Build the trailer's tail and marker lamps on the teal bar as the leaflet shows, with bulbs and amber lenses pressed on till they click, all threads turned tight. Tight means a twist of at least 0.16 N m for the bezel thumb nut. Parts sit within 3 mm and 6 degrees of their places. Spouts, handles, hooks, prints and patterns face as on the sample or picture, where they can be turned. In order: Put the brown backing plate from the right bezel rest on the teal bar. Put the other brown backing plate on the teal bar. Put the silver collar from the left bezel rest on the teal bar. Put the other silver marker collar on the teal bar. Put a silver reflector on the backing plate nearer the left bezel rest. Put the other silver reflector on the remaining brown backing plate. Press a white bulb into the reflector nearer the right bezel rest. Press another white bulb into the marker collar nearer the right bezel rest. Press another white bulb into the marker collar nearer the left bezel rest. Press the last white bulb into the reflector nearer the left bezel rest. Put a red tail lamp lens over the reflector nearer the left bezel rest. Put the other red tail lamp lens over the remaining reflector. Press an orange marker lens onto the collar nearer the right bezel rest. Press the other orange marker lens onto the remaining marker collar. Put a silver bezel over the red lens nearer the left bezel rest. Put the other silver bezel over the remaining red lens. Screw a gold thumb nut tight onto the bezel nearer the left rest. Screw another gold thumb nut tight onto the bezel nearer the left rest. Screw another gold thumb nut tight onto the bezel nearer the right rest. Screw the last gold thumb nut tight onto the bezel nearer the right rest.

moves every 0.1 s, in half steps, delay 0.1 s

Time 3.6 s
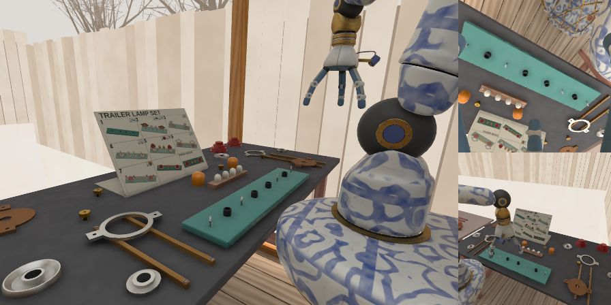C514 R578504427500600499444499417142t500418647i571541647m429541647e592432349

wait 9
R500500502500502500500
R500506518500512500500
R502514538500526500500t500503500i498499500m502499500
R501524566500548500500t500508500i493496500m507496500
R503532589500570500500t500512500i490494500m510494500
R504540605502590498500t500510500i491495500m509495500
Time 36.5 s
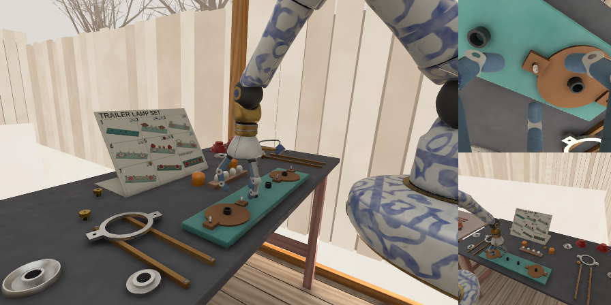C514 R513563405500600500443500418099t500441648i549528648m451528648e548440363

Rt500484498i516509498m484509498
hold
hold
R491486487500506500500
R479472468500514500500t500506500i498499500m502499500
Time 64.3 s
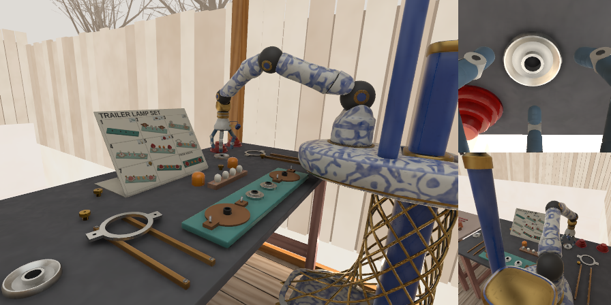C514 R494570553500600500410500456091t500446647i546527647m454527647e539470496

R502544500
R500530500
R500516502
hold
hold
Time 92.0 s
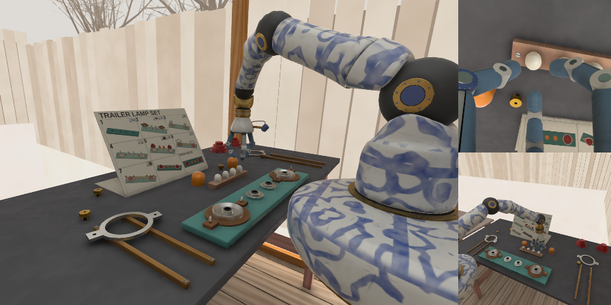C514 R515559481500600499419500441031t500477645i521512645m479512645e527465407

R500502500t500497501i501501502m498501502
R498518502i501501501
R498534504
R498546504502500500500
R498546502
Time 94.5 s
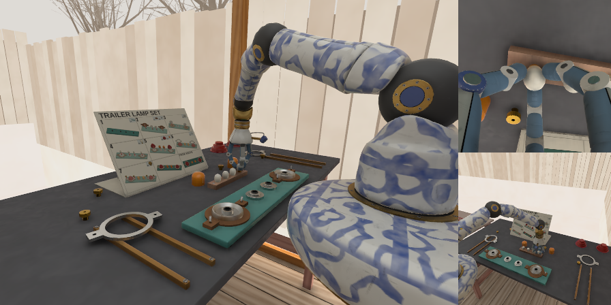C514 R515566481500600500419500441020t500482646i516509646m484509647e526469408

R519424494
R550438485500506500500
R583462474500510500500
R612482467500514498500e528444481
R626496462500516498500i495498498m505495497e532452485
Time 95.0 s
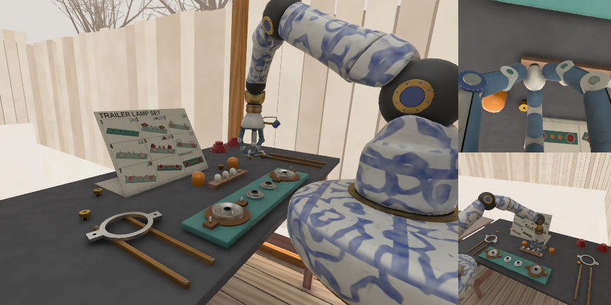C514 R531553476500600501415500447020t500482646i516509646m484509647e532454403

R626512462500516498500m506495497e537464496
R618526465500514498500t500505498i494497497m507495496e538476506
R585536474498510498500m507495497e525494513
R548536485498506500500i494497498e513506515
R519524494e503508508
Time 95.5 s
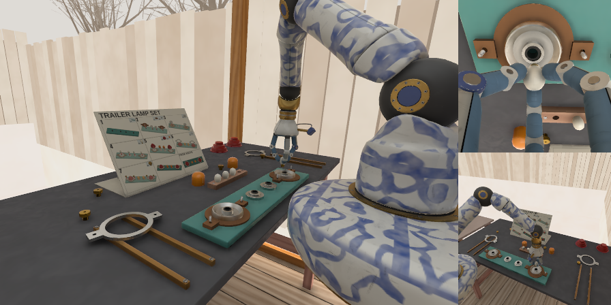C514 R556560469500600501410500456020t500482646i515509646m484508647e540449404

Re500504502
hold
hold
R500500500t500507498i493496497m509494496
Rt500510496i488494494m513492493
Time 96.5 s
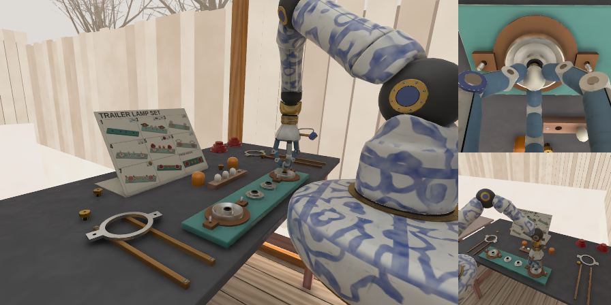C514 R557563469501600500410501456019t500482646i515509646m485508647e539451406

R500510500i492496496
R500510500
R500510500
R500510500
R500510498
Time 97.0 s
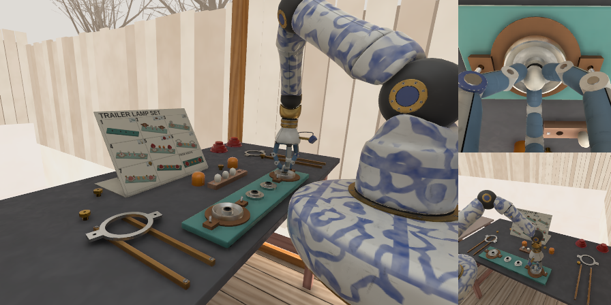C514 R557566469501600500410501456019t500482646i515509646m485508647e539453407

R500512498
R500516500t500508496i491495496m511493494
R500518500t500509496i490494495m513492493
R500500500t500510496i489493495m513491493
Rt500509496i488493494m514492493
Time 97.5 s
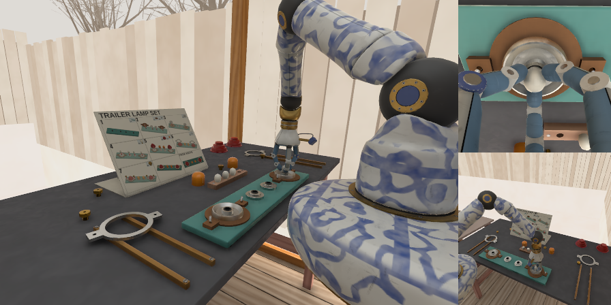C514 R556566469501600500410501456019t500483646i515509646m485508646e539453407

hold
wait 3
R500498498
R502494498
Rt500508497i490494495m512493494
Rt500509496i488493494m514492493
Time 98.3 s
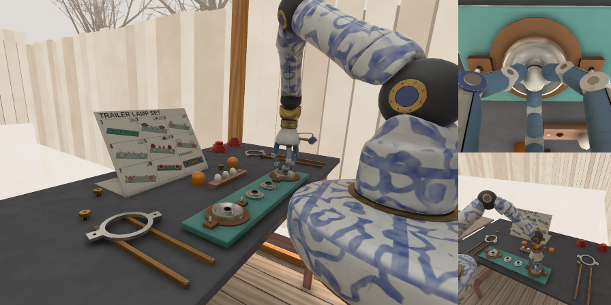C514 R557566469501600500410501456019t500483646i515509646m485509646e539453407

Rm515492492
hold
R500500500
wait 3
Rt500508497i489494495m512493494
Rt500503499i496497498m505497498
Rt500499500i501500500m499500500
Ri501501500m499501500
Rt500498500i501501500m499501500
Rt500498500i502501500m499501500
Rt500496500i504502500m496502500
Rt500495500i505503500m495503500
hold
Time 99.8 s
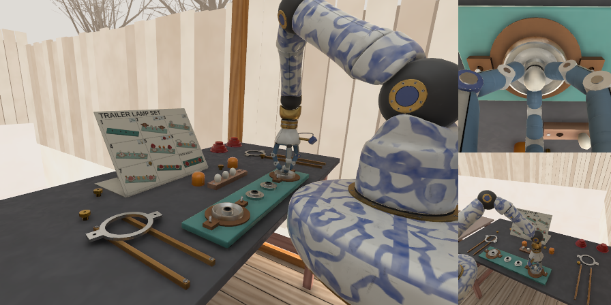C514 R557566469501600500410501456030t500477646i519511646m480511647e539453407

Rt500497500i503501500
hold
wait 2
R500476500
R498452500
R484444500500498500500
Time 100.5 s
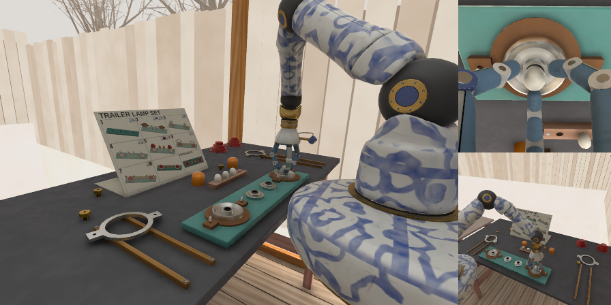C514 R557563469501600500410501456035t500474646i522513646m477513647e540450405

R462448502500496500500
R425460505500492500500
R397472506500490502500e460506478
R377488506500488502500
R371502507500486502500
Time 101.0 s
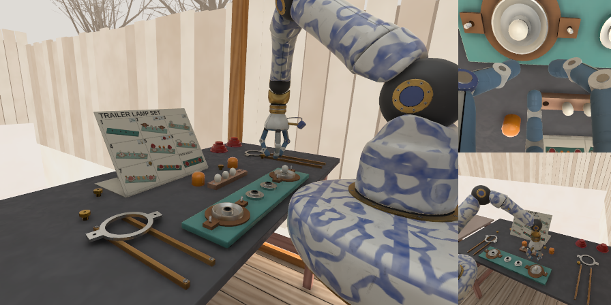C514 R539552470500600501413501451035t500474646i522512646m477513647e532449399

R373516507500486500500
R385526507500488502500
R411526503500492502500
R441518502500494502500
R470510501
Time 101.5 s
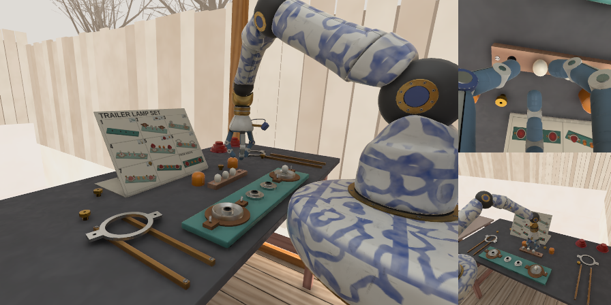C514 R510557471501600500418500442035t500474646i522512646m477513647e523459399

hold
hold
hold
hold
R500518500e490514501
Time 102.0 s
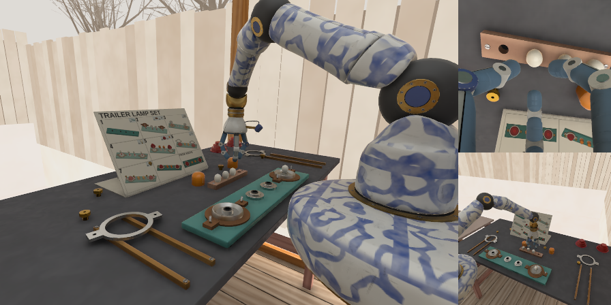C514 R508558471500600500419500441035t500474646i522512646m477513647e523460400

R500538500e489524507
R500550502
R502548500
R500538500
R498528498
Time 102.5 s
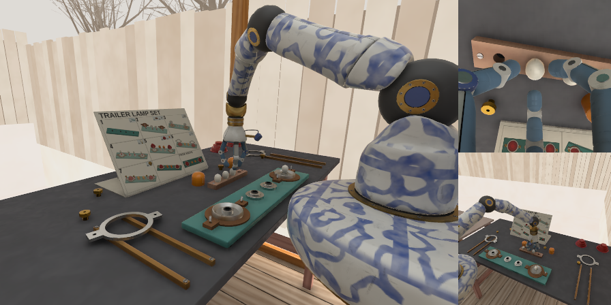C514 R508568472500600500419500441035t500474646i522512646m477513647e521466402

R500514500
hold
R500500500
Rt500502500i498499500m503498499
Rt500508500i493496500m508495499
Rt500511500i490495500m511494499
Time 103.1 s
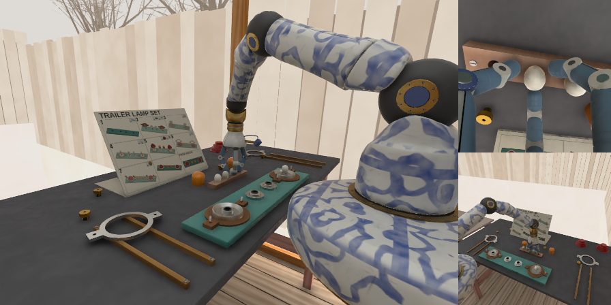C514 R508571472500600500419500441033t500475646i521512646m479512647e521467402

Rt500501499i498499499m502499499
Rt500503498i495497497m506497497
Rt500504498i494497497m507496497
hold
hold
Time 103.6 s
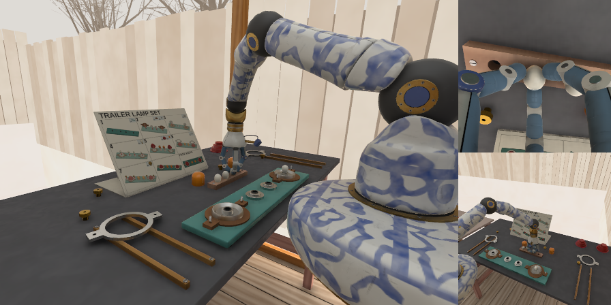C514 R508571472500600500419500441020t500482646i516509646m484509646e521467402

Rm506497497
hold
Rt500503499i496498498m505498498
R500496500
R500478500t500502499i497499498m504498498
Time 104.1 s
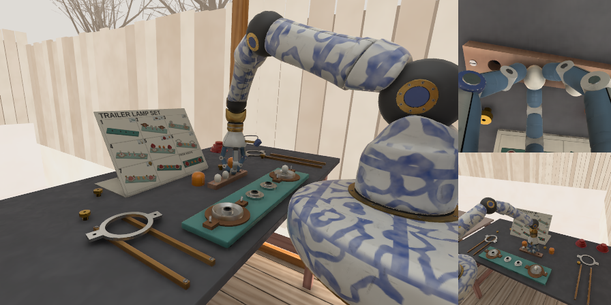C514 R508571472500600500419500441020t500482646i516509646m485509646e521467402

R502454498
R505432494500502500500
R513424487
R534438463500506500500e508438461
R556460437500510500500t500503499i496498499
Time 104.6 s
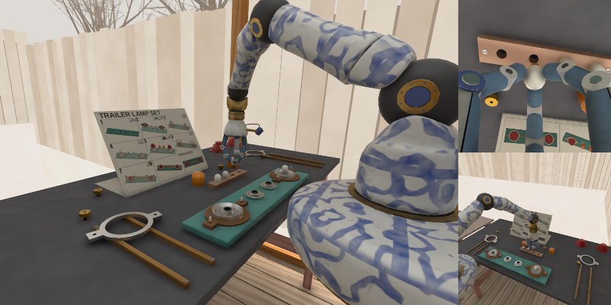C514 R510556470500600500418500442020t500481646i516509645m485509646e524455396

R575480415500512498500i495498498m505497497
R588496402498514498500t500504498m506497497
R588512400498516498500e531442453
R581526408498514498500e525460466
R559536433498510498500e515482487
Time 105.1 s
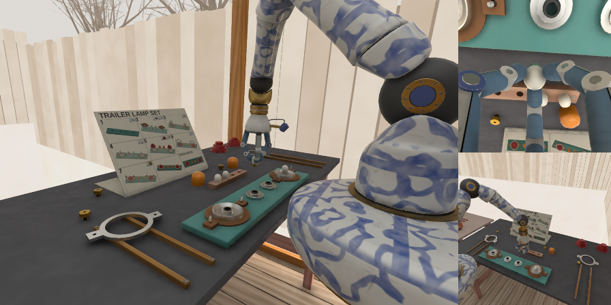C514 R530555446500600501412500453020t500482646i516509645m485509646e531438383

R536538463e506498505
R516524485t500502499m504497498
R505508494500502500500i497499499m503498499
R500500498500502500500
R500500500
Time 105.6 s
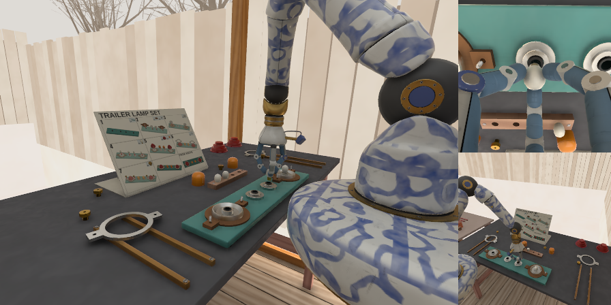C514 R537560439500600501410500457020t500481646i516509645m484509646e532437384

Rt500503499i495498499m506497498
Rt500506498i492496497m509496496
R498502500
R498506502i492496496
R498510502m509495496
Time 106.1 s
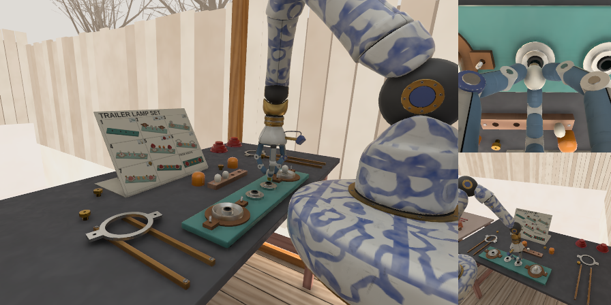C514 R536561439500600500410500457019t500482646i516509646m485509646e532438385

R500510500
R500510498
R500512498
R500512500
R500512500
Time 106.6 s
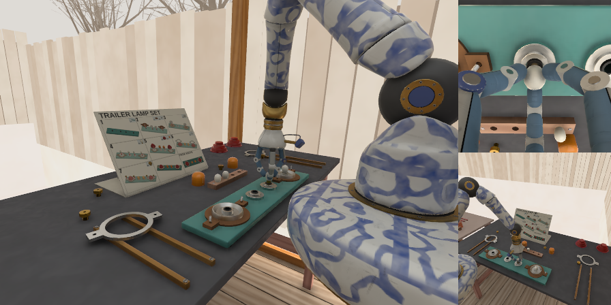C514 R536564439500600500410500457019t500482646i515509646m485509646e531439386

R500510500
R502510500
R502512500
R502514500t500506497i491496496m510495495
R500518500t500507497i490495496m512494494
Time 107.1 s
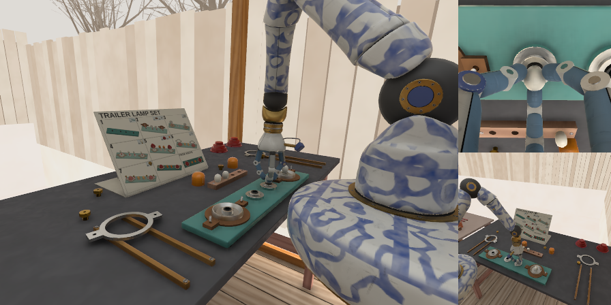C514 R536566439500600501410500457019t500483645i515509645m485509646e531440388

R500500500t500508497i489494495m513493493
Ri489493495m512493494
hold
hold
hold
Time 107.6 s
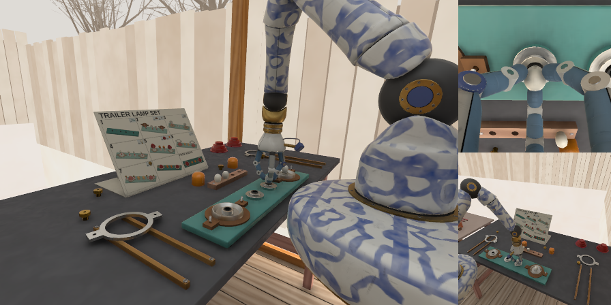C514 R536566439500600500410500457019t500483645i515509645m485509645e531440388

hold
R502498498
R502494498
Rt500506497i491495496m510494495
Rt500508497i490494495m512493494
Rt500508496i489493494m513493493
R500496500
R500500500
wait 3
Rt500507497i490495495m511494495
Rt500503499i496498498m505497498
Rt500499500i501500500m499500500
Rt500499500i501500500m499501500
Rt500498500i501501500m499501500
Rt500498500i502501500m499501500
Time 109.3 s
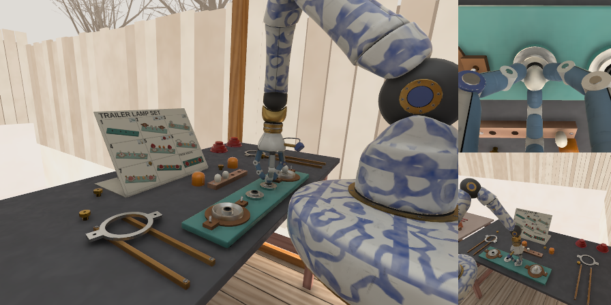C514 R536566439500600500410500457024t500480646i517510646m482510646e531440387

Rt500496500i504502500m496502500
Rt500495500i504502500m496502500
Ri504502500
Rt500497501i503501501m498501500
Ri502501501
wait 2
R500472500
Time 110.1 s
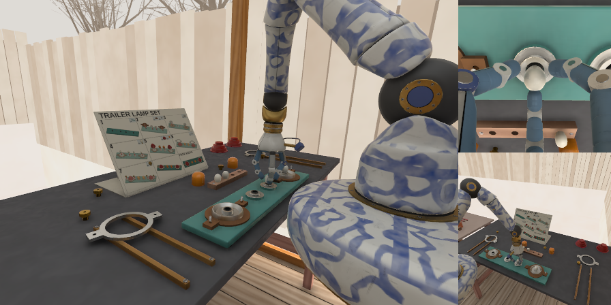C514 R536566439500600500410500457035t500474647i522513647m478513646e531440387

R496446502
R479440512498496500500
R455452530498492500500
R420468552500488500500
R395484568500486500500e454546520
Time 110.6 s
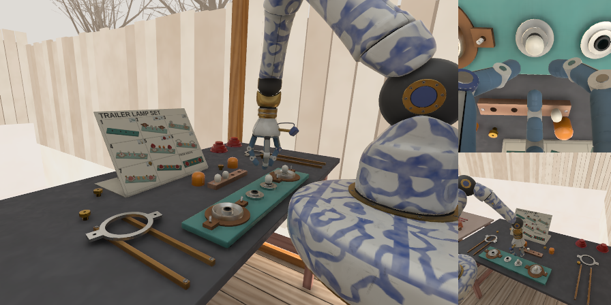C514 R527553445500600500412500452035t500474647i522513647m478513646e530438383

R384504573500484500500e447568533
R387520569500484502500e454576542
R412526556500488502500
R442522538500492502500
R470514519
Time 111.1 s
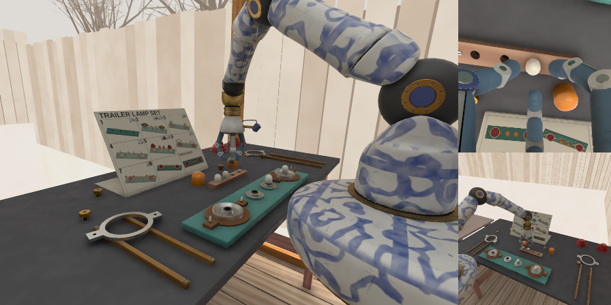C514 R503557461501600499419500442035t500474647i522513647m478513646e520455392

hold
hold
hold
R500518502502500500500
R500538500
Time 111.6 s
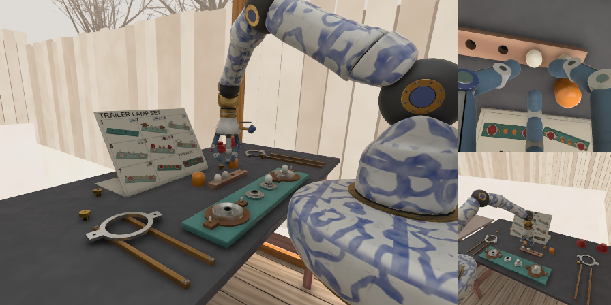C514 R501559462500600499419500442035t500474647i522513647m478513646e519457393

R500550500
R500550500502500502500
R500540500
R500528498
R500514500500500500500
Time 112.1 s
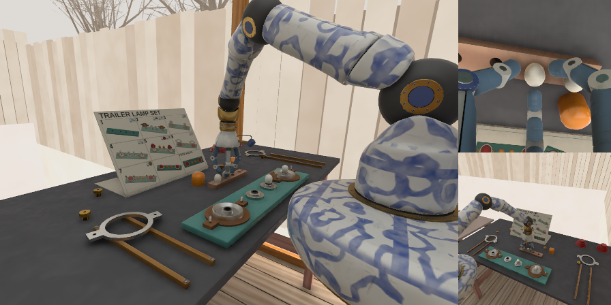C514 R501570462500600500419500441035t500474647i522513647m478513646e518462396

hold
hold
Rt500503500i498499500m502499500
Rt500509500i493496500m507496500
Rt500512500i490494500m510494500
Rt500503499i495497499m504498499
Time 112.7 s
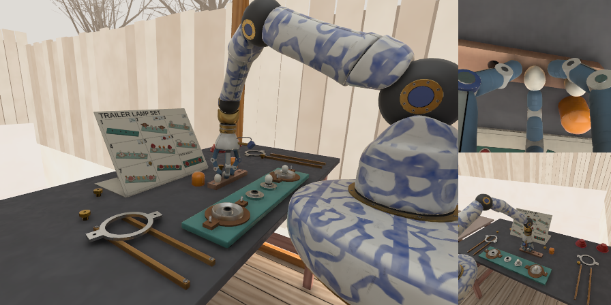C514 R501571462500600500419500441025t500480647i519511647m482511647e518462396

Rt500504498i494496497m506496497
Rt500504497
Rt500506498
Ri495498498m506497498
hold
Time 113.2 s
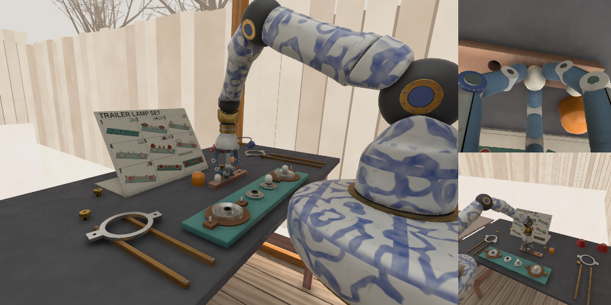C514 R501571462500600500419500441020t500483646i516508646m484509646e518462396

Rm506496498
hold
R500494500
R500474500e497490490
R500450498
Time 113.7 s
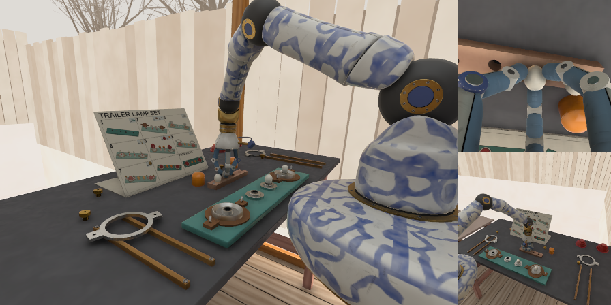C514 R501569462500600500419500442020t500483646i515509646m484509647e518461395

R503432490500502500500
R512424479500504500500
R529438449500506500500
R545460414500508500500i494497497m507495496
R559482389500512500500t500506498i493496497m508495496e526424424
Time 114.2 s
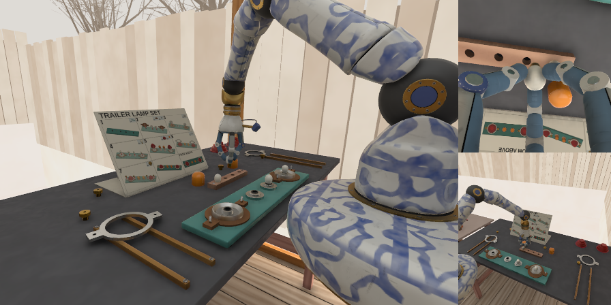C514 R507553451499600501416500445020t500483646i515509646m484509647e522445384

R565496376498514500500
R567514374498514498500
R562528384498514498500m508495496
R544538416498510498500
R527538450498506500500
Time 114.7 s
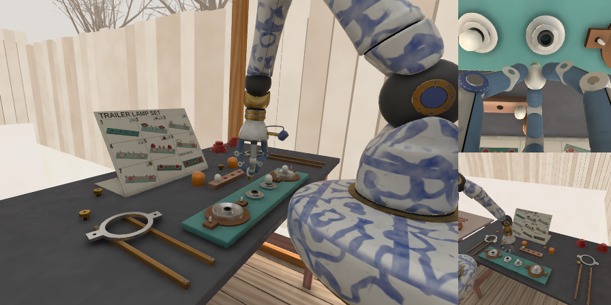C514 R522557422499600501411499455019t500483647i516509646m484509647e531432370

R512526479t500505498i493497498m507496497
Rt500504498i495498498m506496497
R500502498500500498500
R500500500
hold
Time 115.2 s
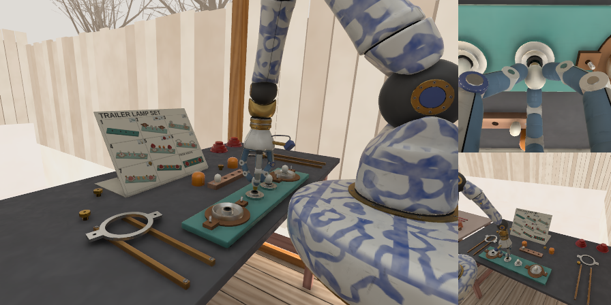C514 R523561419499600501410500456020t500483647i516509647m484509647e530432371

Rt500505498i493497497m508495496
R498500502498500500500t500508497i490495496m511494495
R496502502496500498500
R498506502
R500510502i490495495
R500512500
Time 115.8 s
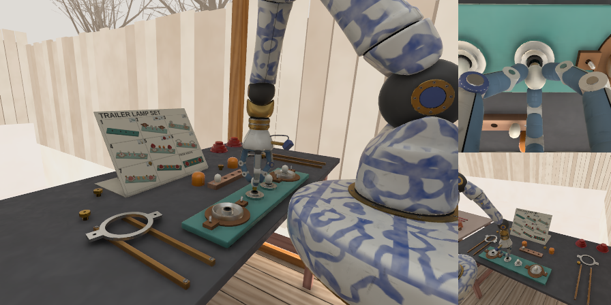C514 R523562420500600499410500456019t500484647i515509647m484509647e529434372

R500512500
R500510500e492508503
R500510500e492508503
R500510500e493506505
R500512500
